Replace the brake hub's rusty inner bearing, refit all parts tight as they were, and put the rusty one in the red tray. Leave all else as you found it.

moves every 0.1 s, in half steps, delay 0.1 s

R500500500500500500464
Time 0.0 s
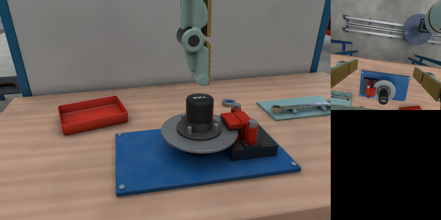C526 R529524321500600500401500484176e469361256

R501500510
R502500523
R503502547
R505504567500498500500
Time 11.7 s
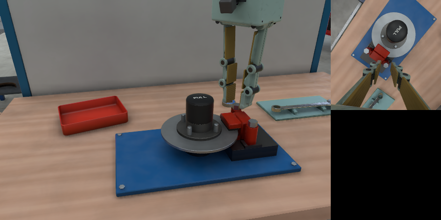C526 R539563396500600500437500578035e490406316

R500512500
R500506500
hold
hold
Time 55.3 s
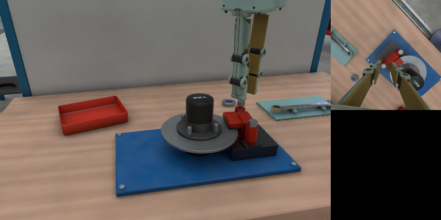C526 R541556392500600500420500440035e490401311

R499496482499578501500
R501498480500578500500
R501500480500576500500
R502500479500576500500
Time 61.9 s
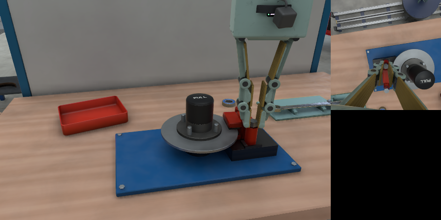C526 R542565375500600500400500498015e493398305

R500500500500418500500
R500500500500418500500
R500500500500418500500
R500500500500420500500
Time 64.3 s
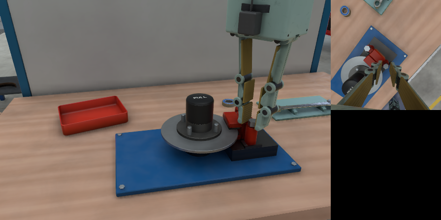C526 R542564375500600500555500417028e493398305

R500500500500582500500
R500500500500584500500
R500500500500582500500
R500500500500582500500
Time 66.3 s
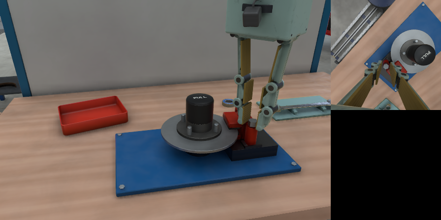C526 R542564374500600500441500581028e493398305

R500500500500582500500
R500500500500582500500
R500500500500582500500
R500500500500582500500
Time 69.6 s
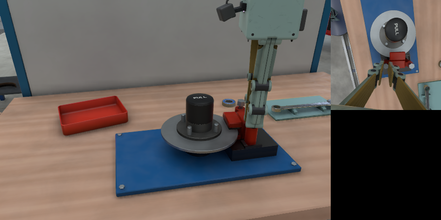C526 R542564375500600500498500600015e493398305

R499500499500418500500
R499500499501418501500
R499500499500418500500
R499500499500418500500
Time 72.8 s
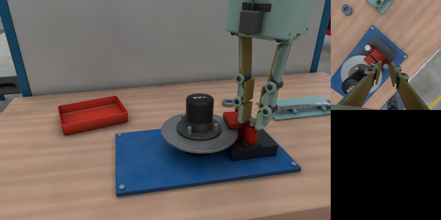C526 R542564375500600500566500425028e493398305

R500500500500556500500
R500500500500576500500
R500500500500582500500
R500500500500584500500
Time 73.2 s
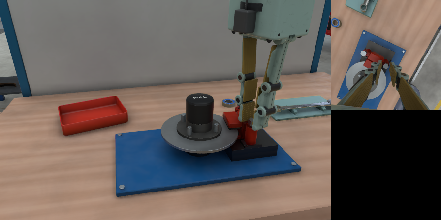C526 R542564375500600500530500405028e493398305

R500500500499584499500
R500500500499582499500
R500500500500582500500
R500500500500582500500
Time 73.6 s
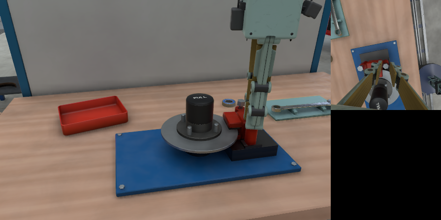C526 R542564375500600500468500405028e493398305

R500500500500582500500
R500500500500582500500
R501500499500582500500
R500500500500582500500
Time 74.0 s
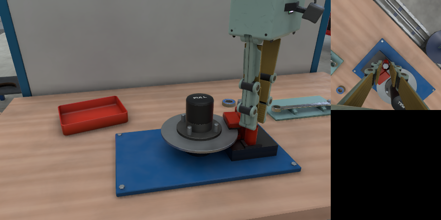C526 R542564374500600500419500441028e493398305

R499500501500582500500
R500500500500582500500
R500500500500582500500
R500500500500582500500
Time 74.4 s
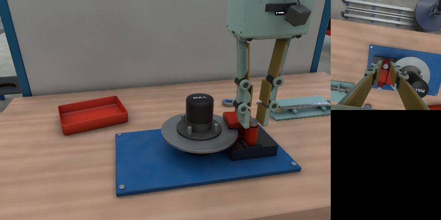C526 R542564374500600500400500499028e493398305

R500500500500582500500
R500500500500582500500
R500500500500580500500
R500500500500582500500
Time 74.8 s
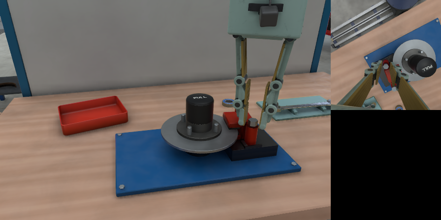C526 R542564374500600500418500557028e493398305

R500500500500582500500
R500500500500582500500
R500500500500582500500
R500500500500582500500
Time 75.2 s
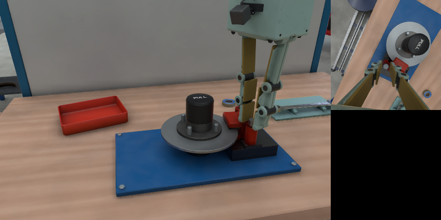C526 R542564374500600500467500594028e493398305

R500500500500582500500
R500500500500582500500
R500500500500582500500
R500500500500582500500
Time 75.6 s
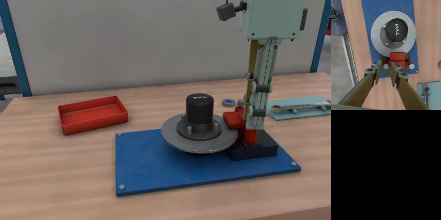C526 R542564374500600500528500596028e493398305

R500500500500582500500
R500500500500582500500
R500500500500582500500
R500500500500582500500
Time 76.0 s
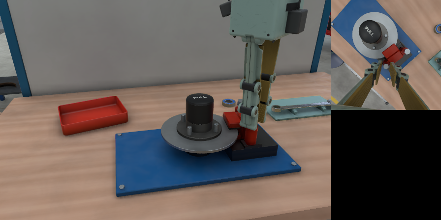C526 R542564374500600500578500562028e493398305

R500500500500580500500
R500500500500554500500
R500500500500522500500
hold
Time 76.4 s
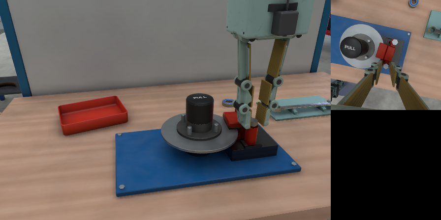C526 R542564374500600500598500519028e493398305

hold
R500500500500498500472
hold
hold
hold
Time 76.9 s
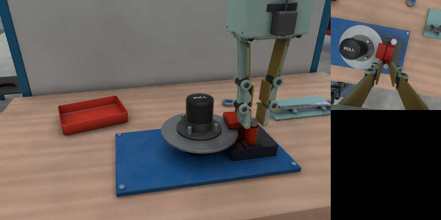C526 R542564374500600500598500519017e493398305

hold
hold
R500500500500498500500
R500500500500472500500
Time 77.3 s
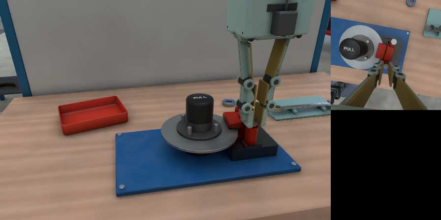C526 R542564374500600500598500520015e493398305

R500500500500440500500
R500500500500422500500
R500500500500418500500
R500500500500418500500
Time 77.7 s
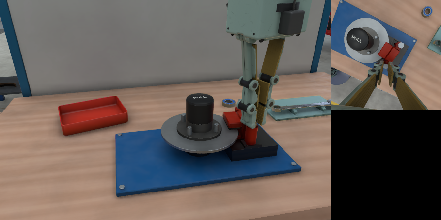C526 R542564374500600500580500561015e493398305

R500500500500418500500
R500500500500418500500
R500500500500418500500
R500500500500418500500
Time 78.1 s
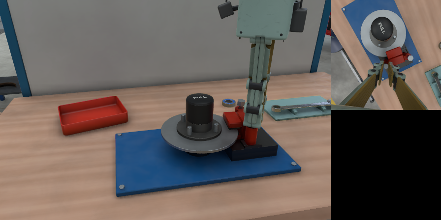C526 R542564375500600500530500595015e493398305

R500500500500418500500
R500500500500418500500
R499500499500418500500
R499500499500418500500
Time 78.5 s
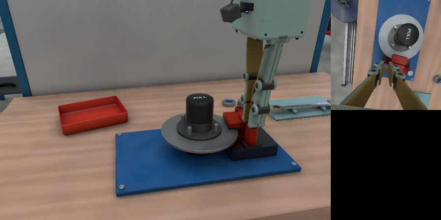C526 R542564375500600500469500595015e493398305

R499500499500418500500
R499500499500418500500
R499500499500418500500
R499500499500418500500
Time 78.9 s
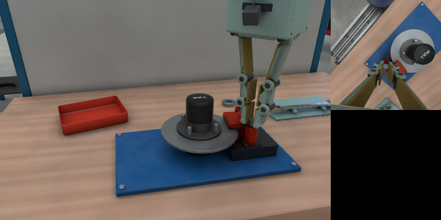C526 R542564375500600500420500559015e493398305

R499500499500418500500
R499500499500418500500
R499500499499418501500
R500500500499418501500
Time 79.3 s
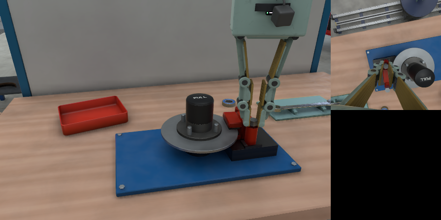C526 R542564375500600500400500502015e493398305

R501500499500418500500
R501500499500418500500
R499500499500418500500
R500500500500418500500
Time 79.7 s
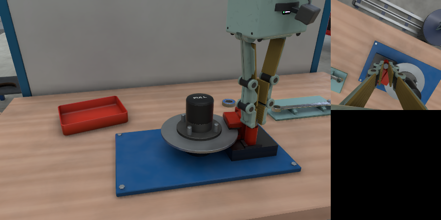C526 R542564375500600500418500443015e493398305

R500500500500418500500
R500500500500418500500
R500498500500418500500
R500498500500418500500
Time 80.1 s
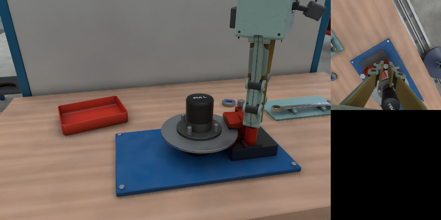C526 R542564375500600500466500406015e493398305

R500500500500418500500
R500500500500418500500
R500500500500418500500
R500498500500418500500
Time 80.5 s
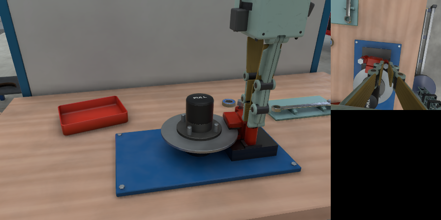C526 R542564375500600500527500404015e493398305

R500500500500424500500
R500500500500452500500
hold
R500500500500498500500
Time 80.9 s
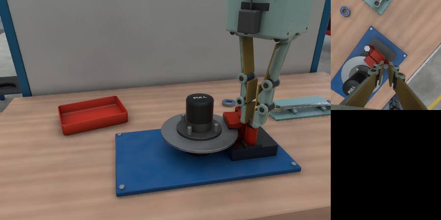C526 R542564375500600500566500425015e493398305

hold
R500500500500500500513
hold
hold
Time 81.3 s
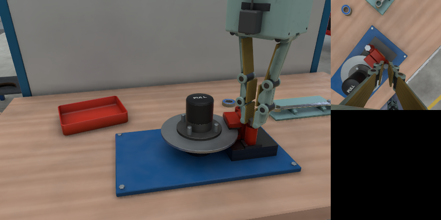C526 R542564375500600500566500425025e493398305

hold
R500500500500506500500
R500500500500534500500
R500500500500566500500
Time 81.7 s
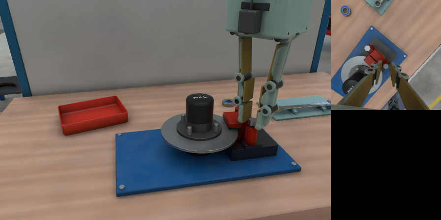C526 R542564375500600500558500418028e493398305

R500500500500580500500
R500500500500582500500
R500500500500582500500
R500500500500582500500
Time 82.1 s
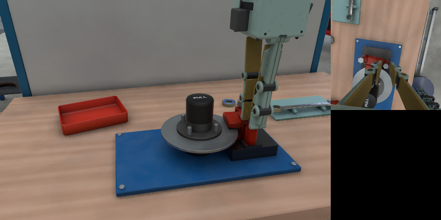C526 R542564375500600500501500400028e493398305

R500500500500582500500
R500500500500582500500
R500500500500582500500
R500500500500582500500
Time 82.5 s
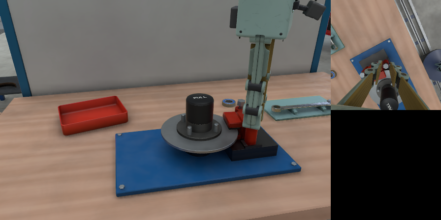C526 R542564375500600500443500418028e493398305

R500500500500582500500
R500500500500582500500
R500500500500582500500
R500500500500582500500
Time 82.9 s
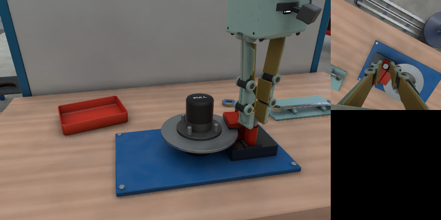C526 R542564375500600500406500467028e493398305

R500500500500582500500
R500500500500582500500
R500500500500582500500
R500500500500582500500
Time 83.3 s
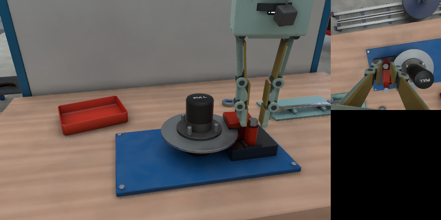C526 R542564375500600500404500528028e493398305

R500500500500582500500
R500500500500582500500
R500500500500582500500
R500500500500582500500
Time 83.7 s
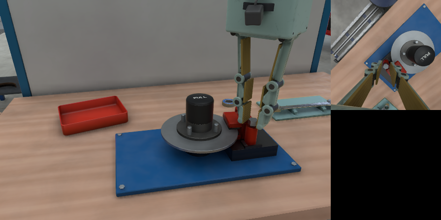C526 R542564375500600500438500578028e493397305

R500500500500582500500
R500500500500582500500
R500500500500582500500
R500500500500582500500
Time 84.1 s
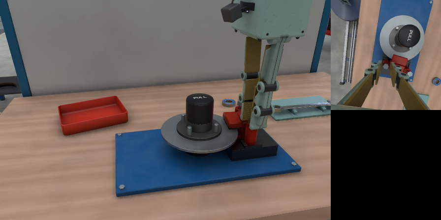C526 R542564375500600500495500600028e493397305

R500500500500582500500
R500500500500582500500
R500500500500582500500
R500500500500582500500
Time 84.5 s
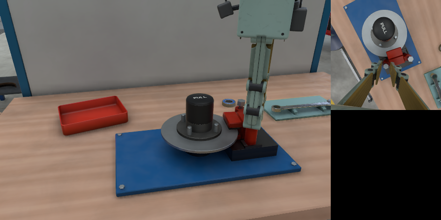C526 R542564375500600500554500584028e493398305

R500500500500582500500
R500500500500582500500
R500500500500582500500
R500500500500572500500
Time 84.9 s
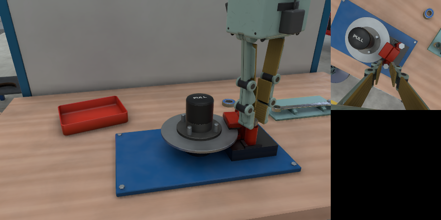C526 R542564375500600500593500537028e493398305

R500500500500540500500
R500500500500512500500
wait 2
R500500500500500500472
hold
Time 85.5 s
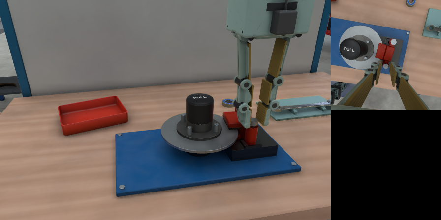C526 R542564375500600500598500519028e493398305

hold
hold
hold
hold
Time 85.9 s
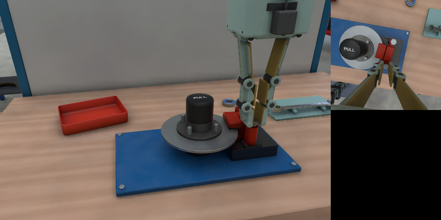C526 R542564375500600500598500519016e493398305

hold
hold
R500500500500490500500
R500498500500460500500
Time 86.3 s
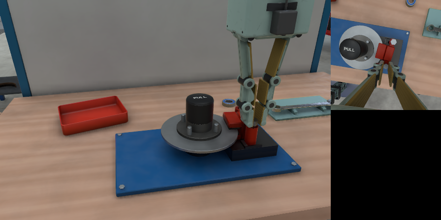C526 R542564375500600500598500520015e493398305

R500498500500432500500
R499498499500420500500
R500500500500420500500
R500500500500420500500
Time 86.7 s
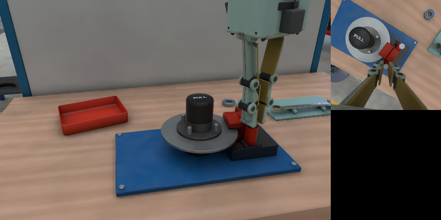C526 R542564374500600500577500564015e493397305

R500500500500420500500
R500498500500420500500
R500498500500420500500
R500498500500420500500
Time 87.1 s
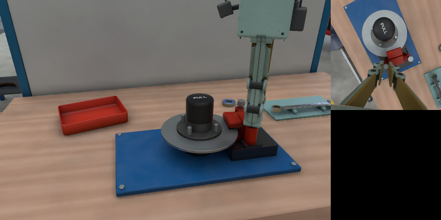C526 R542563375500600500526500596015e493397305

R500500500500420500500
R500498500500420500500
R500498500500420500500
R500498500500420500500
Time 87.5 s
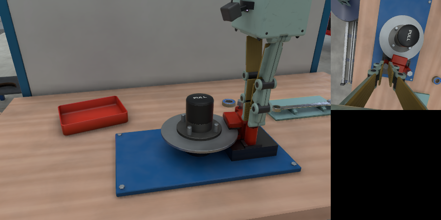C526 R542563375500600500467500594015e493397304

R500500500500420500500
R500500500500420500500
R500498500500420500500
R500498500500420500500
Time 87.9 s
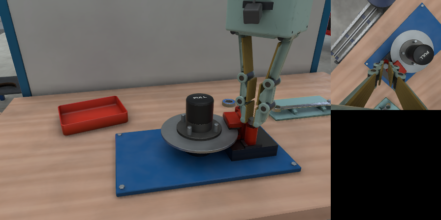C526 R542563375500600500419500559015e493397304

R500500500500420500500
R500500500500420500500
R500498500500420500500
R500498500500420500500
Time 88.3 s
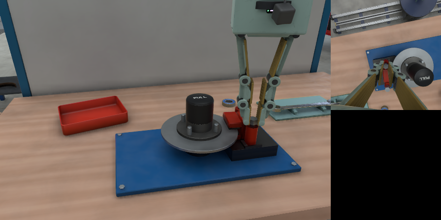C526 R542563375500600500400500502015e493397304

R500500500500420500500
R500500500500420500500
R500498500500420500500
R500498500500420500500
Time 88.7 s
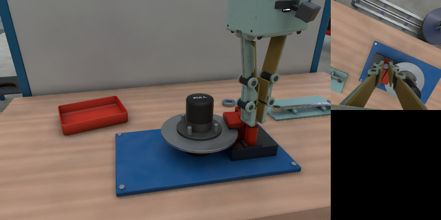C526 R542563375500600500416500445015e493397304

R500500500500420500500
R500500500500420500500
R500498500500420500500
R500498500500420500500
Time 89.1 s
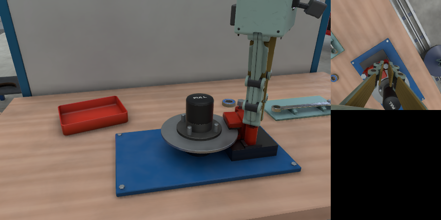C526 R542563375500600500462500407015e493397305

R500498500500420500500
R500500500500426500500
R500500500500454500500
R500500500500484500500
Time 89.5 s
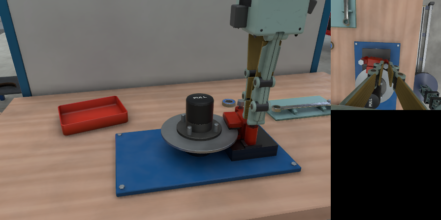C526 R542563375500600500517500401015e493397305

hold
hold
R500498500
R500496500
R500494500
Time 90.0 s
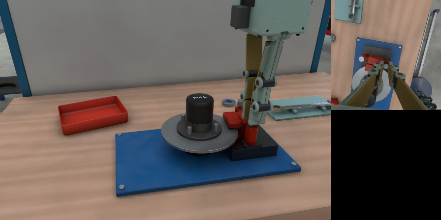C526 R542562375500600500520500402015e493397304

R501494499
R507498502
R514500503
R515502502
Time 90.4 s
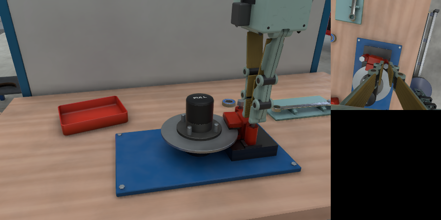C526 R543562375500600500520500402015e493397304

R513502502
R507504502
R503506500
R500504500
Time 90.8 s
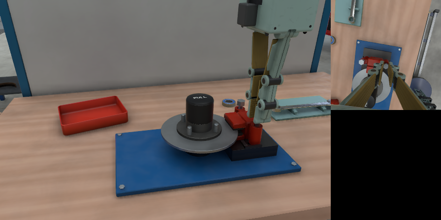C526 R545562375500600499519500402015e494398305

hold
hold
R500500500500500500517
hold
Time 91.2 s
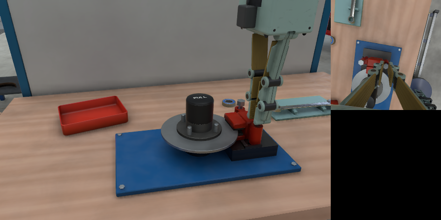C526 R545563375500600500519500402015e494398305

hold
hold
hold
hold
